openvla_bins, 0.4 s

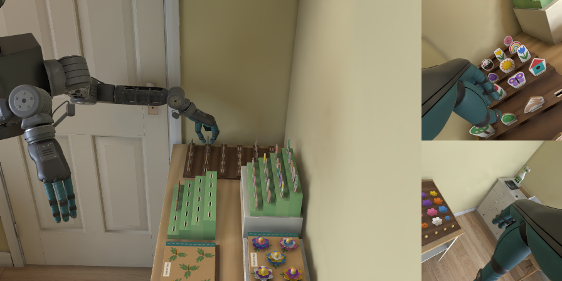R -326 129 1091, -1 85 53, 48 47 -74, 96, tips 15 -12 123, 21 106 124, 4 106 125, -13 107 122. L -13 -2 2016, 11 85 52, -99 7 11, 15, tips 15 -32 124, 24 -62 125, 6 -62 125, -10 -40 66. Base. Camera 1151, 1 -85 -53

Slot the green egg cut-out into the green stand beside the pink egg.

128 128 128 128 128 128 255 128 128 128 128 128 128 128 128 128 128 128 128 127 144 138 128 126 129 39 128 128 128 128 128 128 128 128 128 128 128 128 128 128 128
